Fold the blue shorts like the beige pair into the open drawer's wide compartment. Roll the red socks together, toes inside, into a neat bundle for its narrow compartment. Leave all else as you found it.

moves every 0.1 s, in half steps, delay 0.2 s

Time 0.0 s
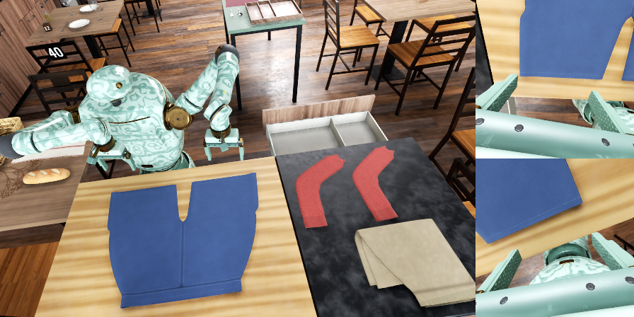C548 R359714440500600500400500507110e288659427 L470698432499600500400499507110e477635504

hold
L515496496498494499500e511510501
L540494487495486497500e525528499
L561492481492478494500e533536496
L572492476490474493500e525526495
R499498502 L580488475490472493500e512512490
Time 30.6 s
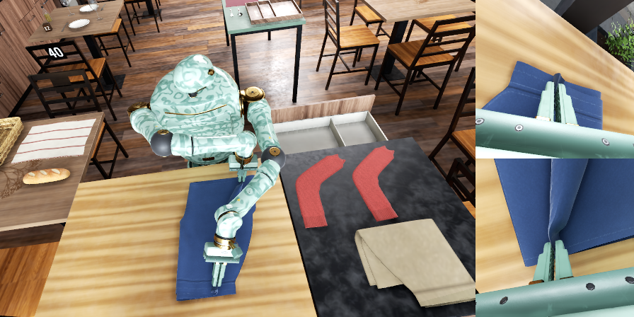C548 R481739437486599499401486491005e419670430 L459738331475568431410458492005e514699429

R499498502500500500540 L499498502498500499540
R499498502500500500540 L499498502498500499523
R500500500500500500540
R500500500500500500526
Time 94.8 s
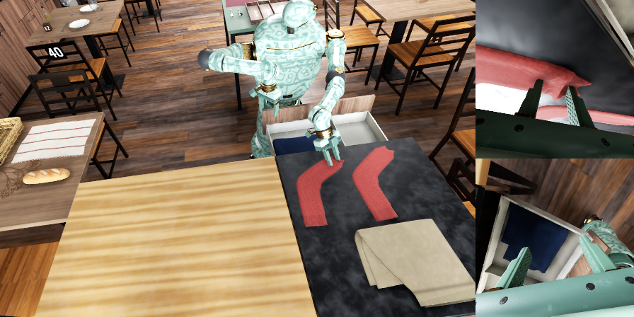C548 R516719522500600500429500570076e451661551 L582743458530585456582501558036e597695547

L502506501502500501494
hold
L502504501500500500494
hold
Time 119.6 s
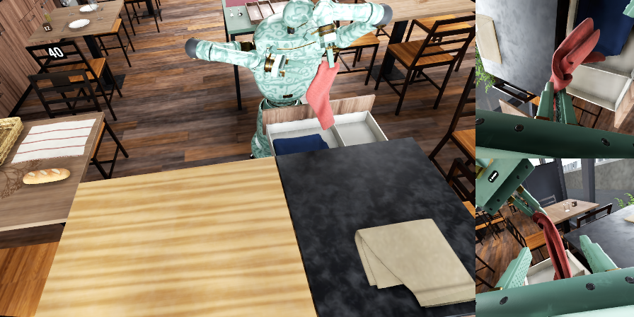C548 R554671528595514473473501404076e435655569 L583668526517587453507547588005e641638572

R499498502500500500492
R506500501
R521502499498496499494
R530504497498494499500
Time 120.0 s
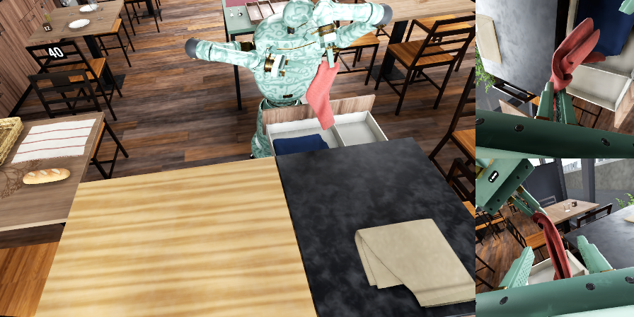C548 R554671528595514473473501404068e435655569 L583668526517587453507547588005e641638572

R533504496497494501500
R538504496497494501500
R540502496500492500500
R542504496500492500500
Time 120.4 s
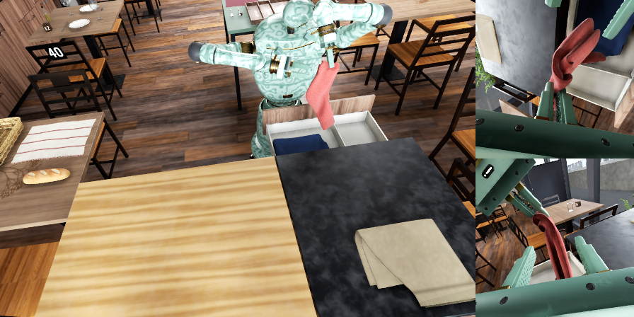C548 R560672527596514477476500403062e439657563 L583668526517587453507547588005e641638572

R542504496501494498500
R540506496503496499500
R540504496500496500500
R539504497498496499500
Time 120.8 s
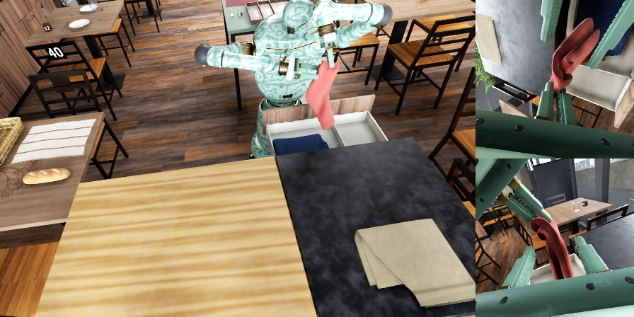C548 R570673526597514482482500402062e447658555 L583668526517587453507547588005e641638572

R538504496500496500500
R534502495500496500500
R530502497
R520502501498498499500
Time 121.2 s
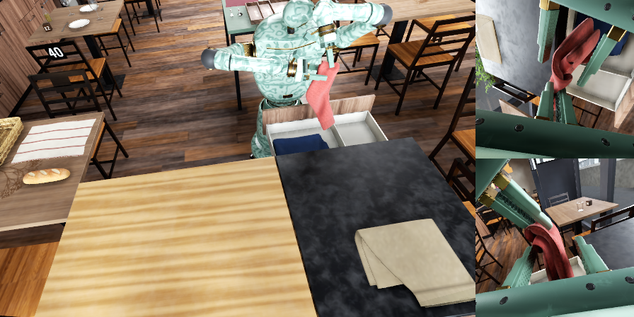C548 R578674525598514485485500401062e455659550 L583668526517587453507547588005e641638572

hold
hold
R499500502501500503500
R497502501502504510500
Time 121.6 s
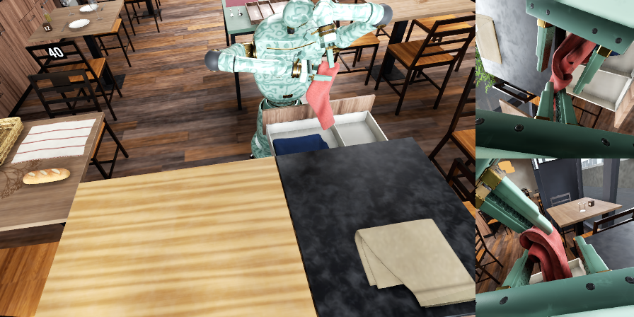C548 R582675524598513487487499401062e459660547 L583668526517587453507547588005e641638572

R495504502503506517500
R495506502504508520500
R496504500502510519500
R496502500500508513500
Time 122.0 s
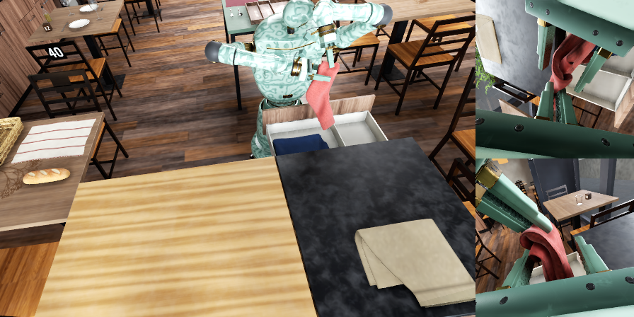C548 R581676524596522484484500401062e460652551 L583668526517587453507547588005e641638572

hold
hold
hold
R501500503500500500494
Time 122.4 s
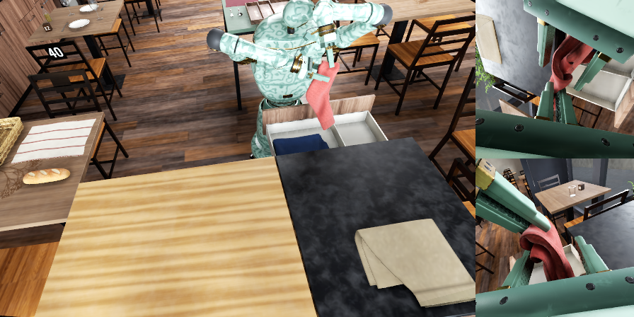C548 R581676524594529480480499402062e464642556 L583668527517587453507547588005e641638572

hold
R499498502500500500494
hold
R500498500500500500494
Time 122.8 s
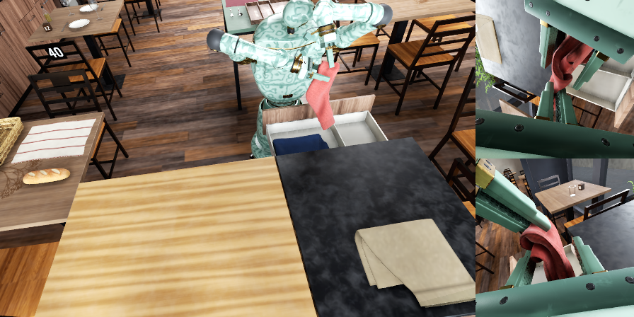C548 R581677524594530480480499402052e464642556 L583668526517587453507547588005e641638572

hold
R499500502500500500494
hold
R501498503500500500494
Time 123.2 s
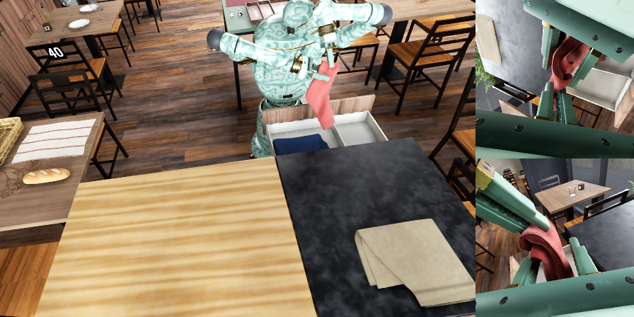C548 R581676524593530480480499402040e464641556 L583668526517587453507547588005e641638572

hold
R500498500500500500494
hold
R499500502500500500494
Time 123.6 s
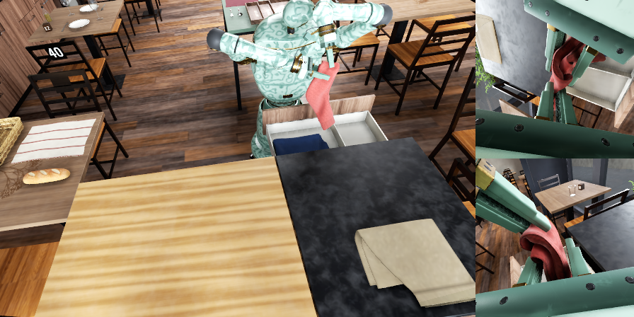C548 R581676524593530480480499402028e464641556 L583668526517587453507547588005e641638572

hold
R501498503500500500494
hold
R499498502500500500495
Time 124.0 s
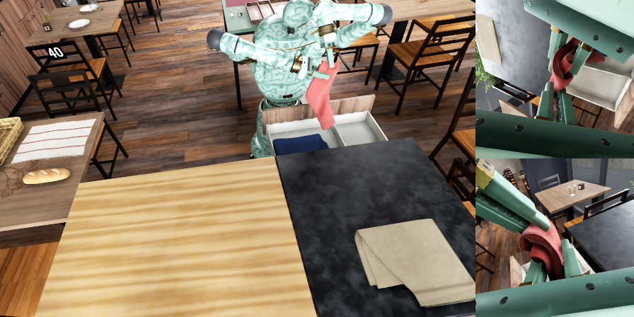C548 R581677524593530480480500402016e464641556 L583668526517587453507547588005e641638572

hold
R500500500498500499497
hold
R499498502500500500497
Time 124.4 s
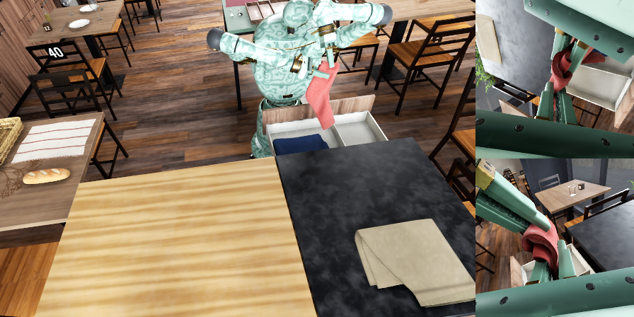C548 R581676524593530480480499402007e464641557 L583668526517587453507547588005e641638572

R499498502
hold
hold
hold
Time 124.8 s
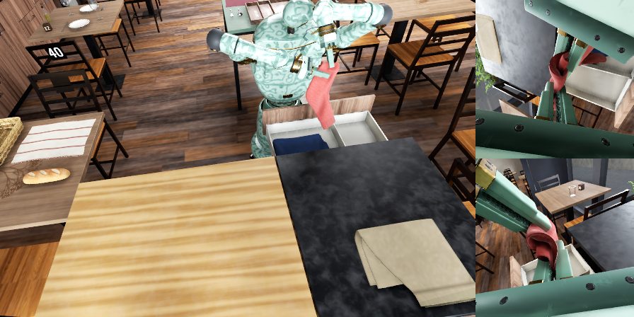C548 R581676524594529480480499402005e463642556 L583668526517587453506547588005e641638572

R500498500500500500504
hold
hold
hold
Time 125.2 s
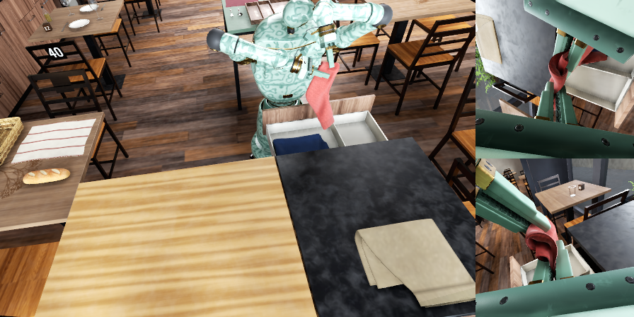C548 R581676524594529481480499402006e464642556 L583668526517587453506547588005e641638572

hold
R501500503
hold
hold
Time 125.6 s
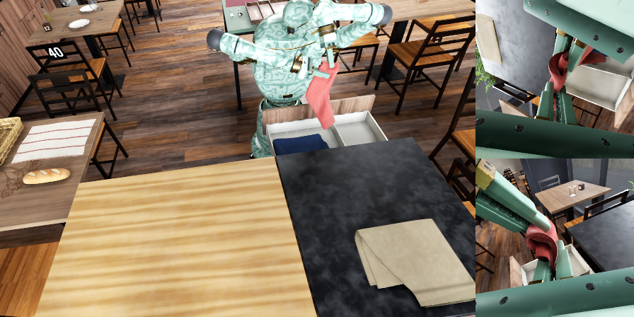C548 R581676524594529481480499402006e464641556 L583668526517587453506547588005e641638572

hold
hold
hold
hold
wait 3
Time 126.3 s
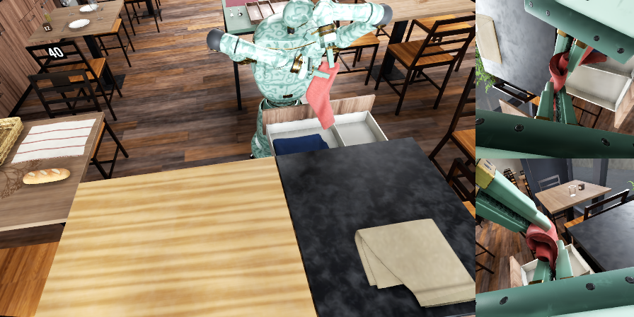C548 R581677524594529481480499402006e464642556 L583668526517587453507547588005e641638572

L499498502500500500540
L499498502500500500540
L499498502500500500540
R499498502 L501500503500500500540
L501500503500500500540
L500498500500500500515
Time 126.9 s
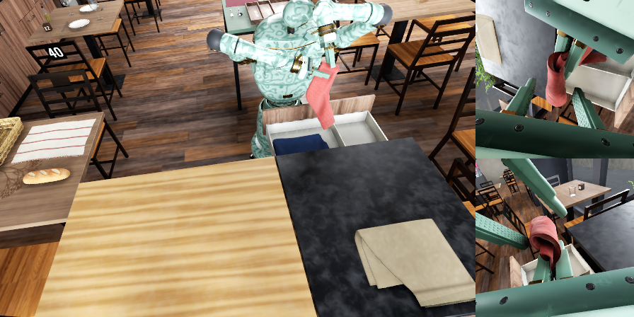C548 R581677524594530481480499402005e464642556 L583668526517587453507547588057e641638572

L500498500
hold
L504498502
L522492500501502507500
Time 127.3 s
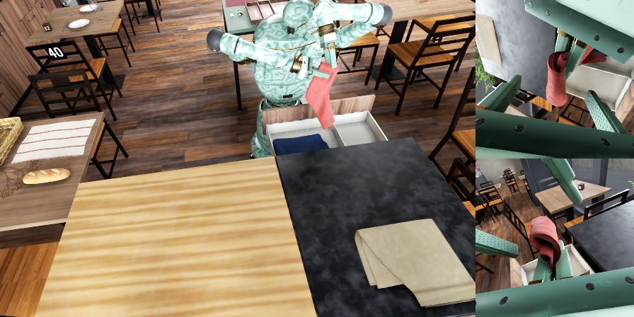C548 R581677524594530481480499402005e464642556 L583668526517587453507547588100e641638572

L546484498503504513500e550528507
L562482497505504516500
L563484496505504521500
L557490497505504525500
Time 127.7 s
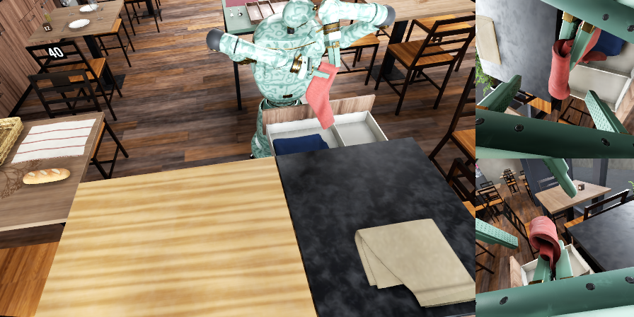C548 R581677524594529481480499402005e463642556 L588667526512588454506546589100e647641573

L552498499504502527500
L548502497504502529500
L547504496504502531500
L545506496504502531500
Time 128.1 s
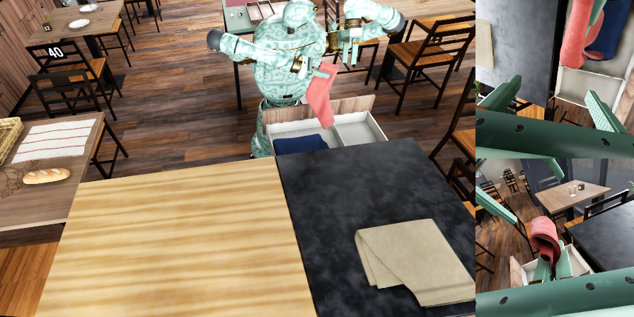C548 R581676524594529481480499402005e464642556 L599665525496590457501543590100e661651577

L541510498504504531500
L534514499504504531500
L528518498503502530500
L521522499504502529500
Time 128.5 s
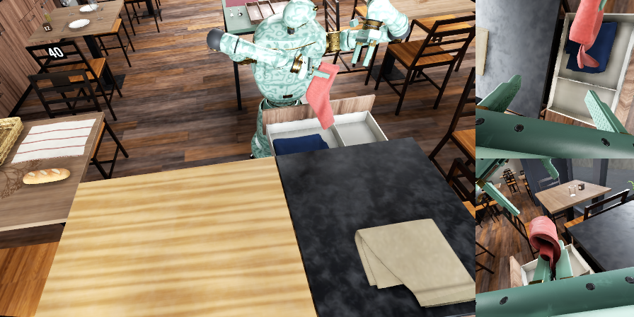C548 R581677524594530481480499402005e464642556 L611666524471587460492539592100e671662582

L513524500504502527500
L507524499504502524500
L503524499502502519500
L499514502501502512500
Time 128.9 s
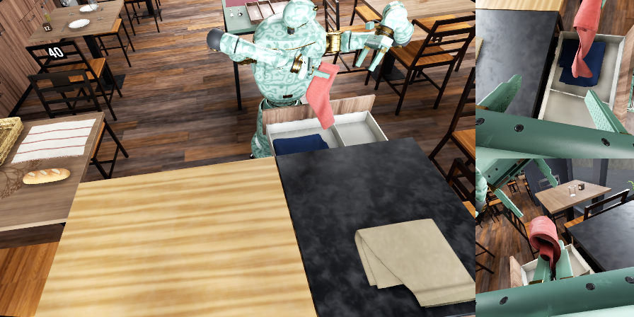C548 R581677524594530481480499402005e464642556 L616671524451579464485534593100e678673587

L499504502
hold
hold
R500498500521506495500
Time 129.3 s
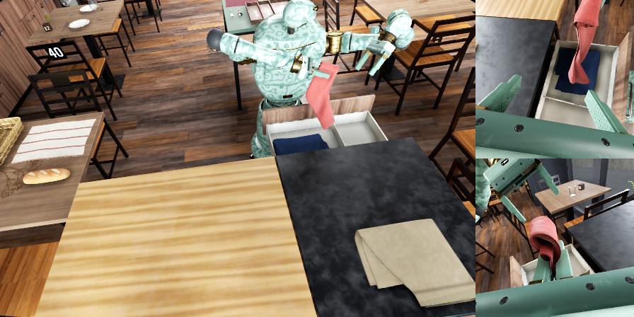C548 R581677524594530481480499402005e464642556 L616674523444575465483531594100e680678589

R500498500540514491500
R499500502549516491500
R499500502555516489500
R499498502555518488500
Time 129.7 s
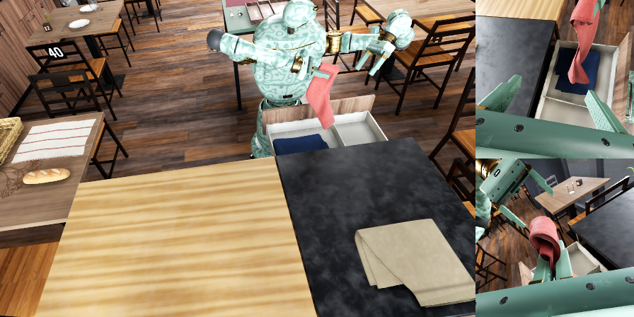C548 R581677524593530480474520406005e464642556 L616674523444575465483531594100e680677589

R499498502558520487500
R499498502563520487500
R501498503564520488500
R502498501565520486500
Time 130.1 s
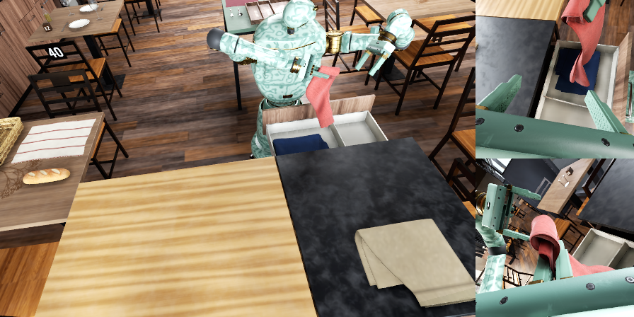C548 R581677524594529480466561429005e464641557 L616674523444575465483531594100e680677589

R500498500568522485500e497506496
R498500499570522486500
R499498502570522486500e500500500
R499498502570522486500e504490506
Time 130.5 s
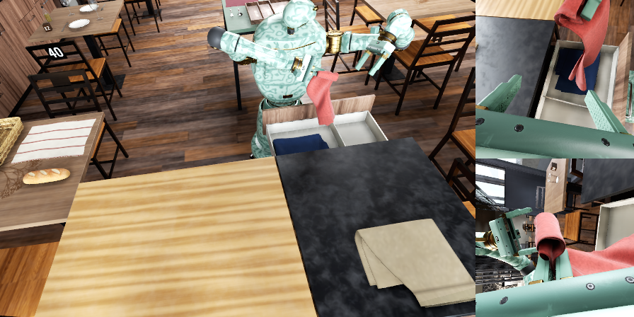C548 R581677524593530480466590474005e464640557 L616674523444575465483531594100e680677589

R499500502571522484500e507486508
R499500502571522484500e504492506
R499498502570522486500
R500498500570522486500e501496503
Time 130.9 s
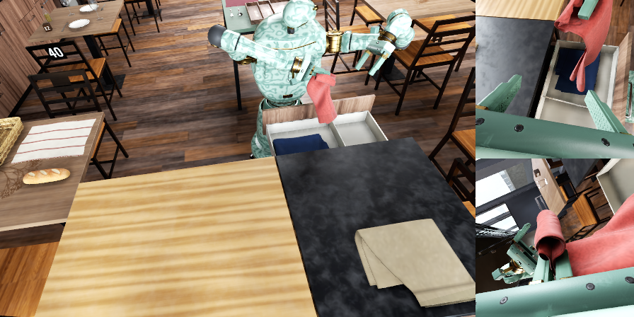C548 R581677524594529481477592530005e465639558 L616674523444575465483531594100e680677589

R500498500568522485500e504492504
R499498502567522487500e504494504
R499498502565522486500
R500498500563520487500e501496503
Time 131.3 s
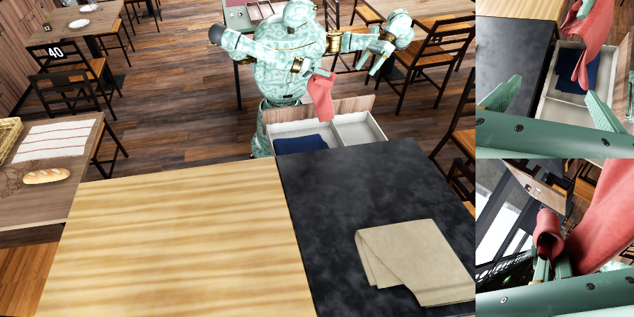C548 R581677524594530481495565576005e466637559 L616674523444575465483531594100e680677589

R497500501563520487500e509486509
R501498503557518488500e505490507
R500498500555518489500
R498500499553518488500 L500500500
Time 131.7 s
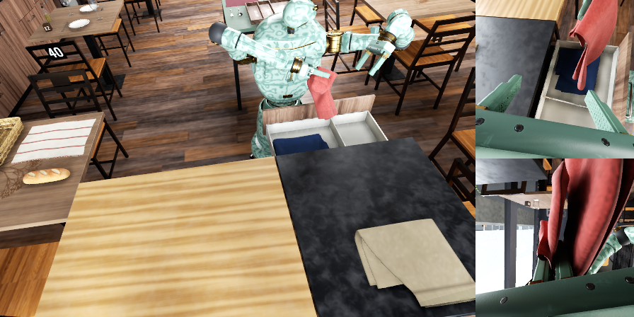C548 R581677524593530481513522597005e466636560 L616674523444575465483531594100e680677589

R499498502546514489500e499498502
R499498502528508494500
hold
hold
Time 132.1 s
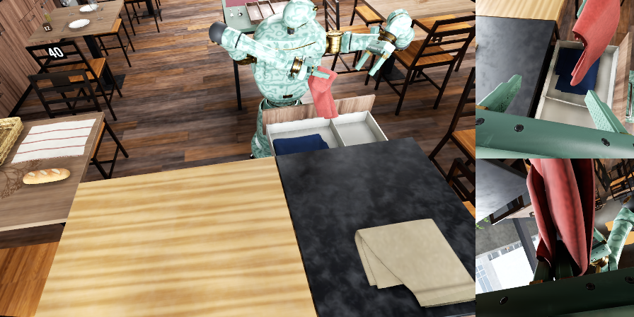C548 R581677524594530481524488596005e467636560 L616674523444575465483531594100e680678589

hold
hold
hold
hold
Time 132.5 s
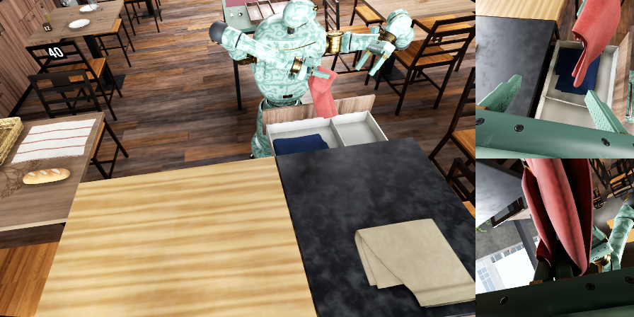C548 R581677524594530481525484596005e467636560 L616674523444575465483531594100e680678589

hold
hold
hold
hold
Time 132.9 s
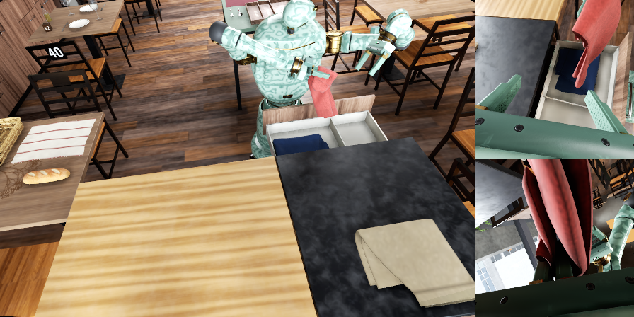C548 R581677524594530481525484596005e467636560 L616674523444575465483531594100e680678589

hold
hold
hold
R499498502511504496500
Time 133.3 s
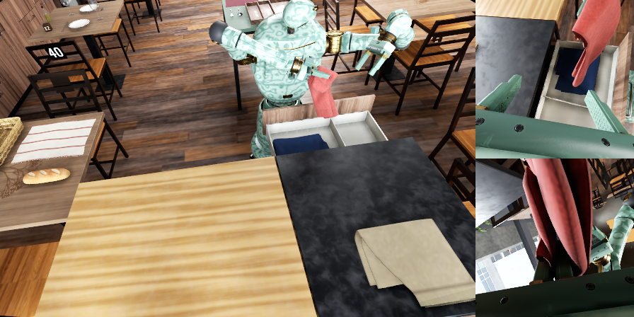C548 R581677524594530481525484596005e467636560 L616674523444575465483531594100e680677589

R499498502523506494500
R499500502529508492500
R499500502528508489500
R500500500530508490500e495510493
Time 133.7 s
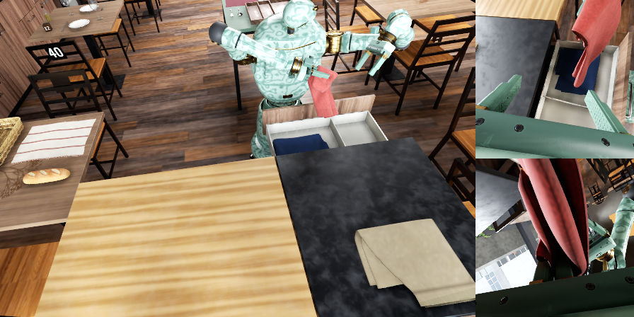C548 R581676524594529481527473592005e467636560 L616674523444575465483531594100e680678589

R500498500530506490500
R501498503530506490500
R499498502531508491500
R499498502533508492500e495510493
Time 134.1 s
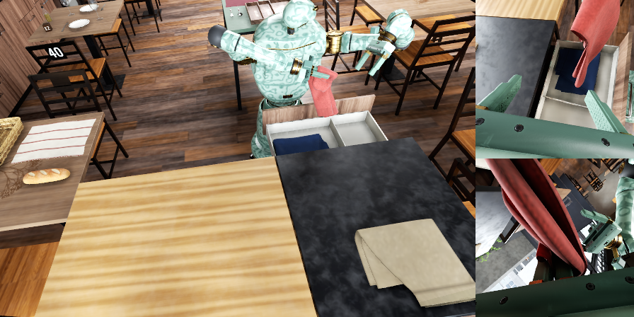C548 R581677524595526482529451582005e465639558 L616674523444575465483531594100e680678589

R499500502532506489500
R499498502532506489500
R499500502534508490500e493514492
R499498502534506490500e492512494
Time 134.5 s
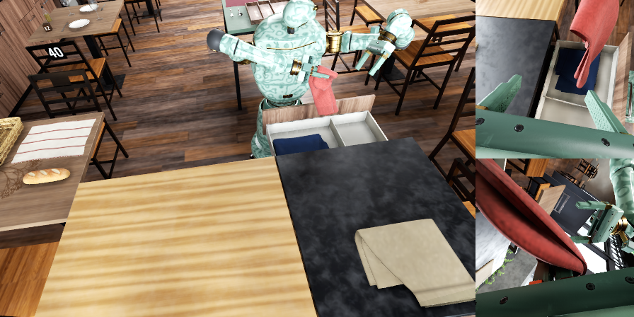C548 R581677524596523483529430566005e464642556 L616674523444575465483531594100e680677589

R501498503534506490500
R502500501534506490500e488530483
R502500501534506490500
R497498501536506491500
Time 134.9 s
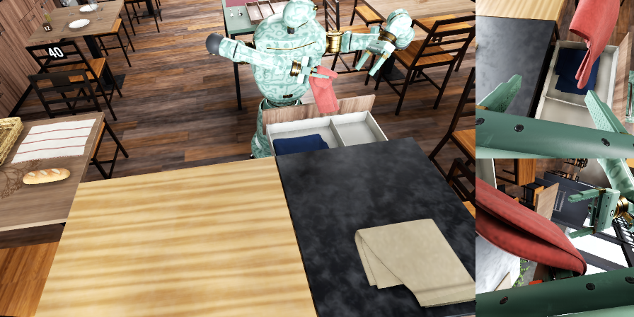C548 R581676524596521484526414543005e462645554 L616674523444575465483531594100e680677590

R498498504536504491500
R499500502534504490500
R500498500534506490500
R501498503533504492500
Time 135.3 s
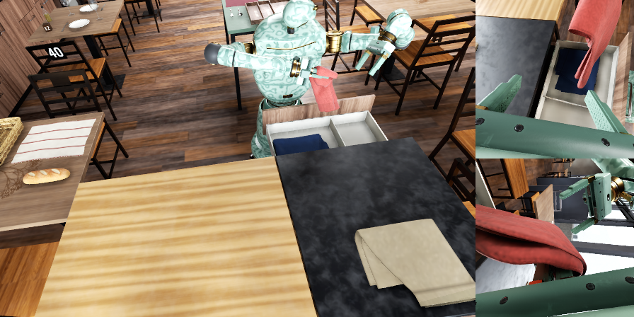C548 R581677524597518485521404517005e459654550 L616674523444575465483531594100e680677590

R501498503533504492500
R498500499533504492500
R501498503531504491500
R501498503531504491500
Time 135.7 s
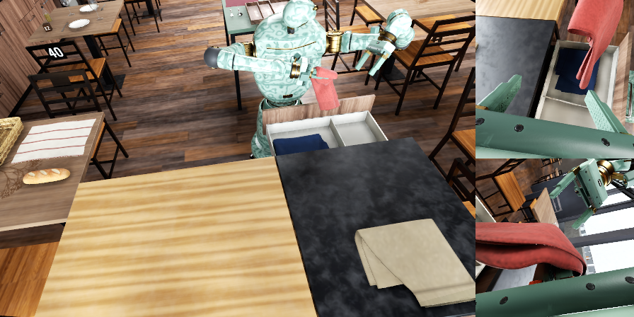C548 R581677524598516486515401494005e458657548 L616674523444575465483531594100e680677590

R501498503530502493500
R499500502530502493500
R497500501530502493500
R499498502528502494500
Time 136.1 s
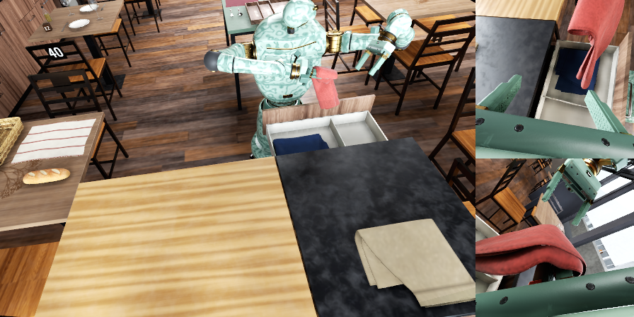C548 R581677524598513487508406468005e458661547 L616674523444575465483531594100e680677590

R499498502526502493500
R499498502515502496500
hold
R501498503
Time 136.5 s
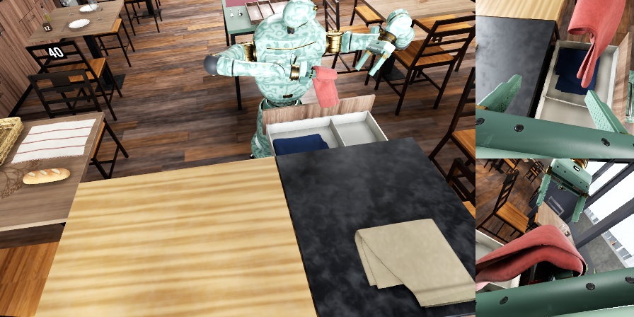C548 R581677524599511488503413450005e457664546 L616674523444575465483531594100e680677590

hold
hold
R500500500501500498500
hold
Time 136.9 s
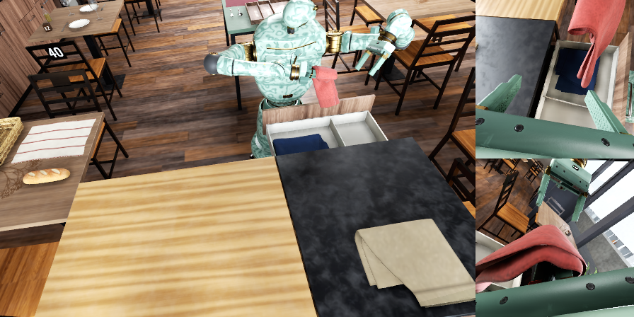C548 R581677524599511488503414449005e457664546 L616674523444575465483531594100e680677590

R499498502
hold
hold
hold
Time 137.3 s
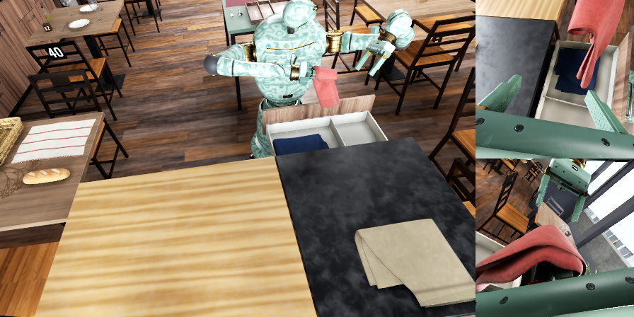C548 R581677524599510488503414448005e457664546 L616674523444575465483531594100e680677590

hold
hold
hold
hold
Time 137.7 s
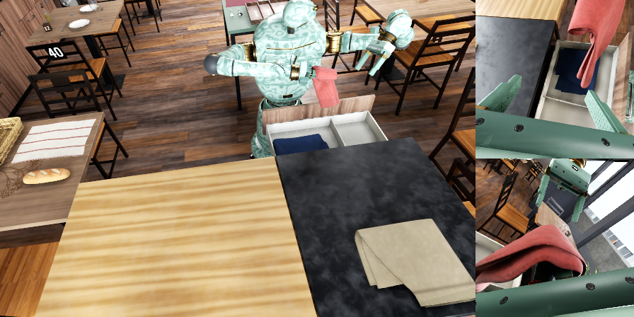C548 R581677524599510488503414448005e457664546 L616674523444575465483531594100e680677590

hold
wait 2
R500498500512500495500
R500498500523502489500
R499500502528502485500
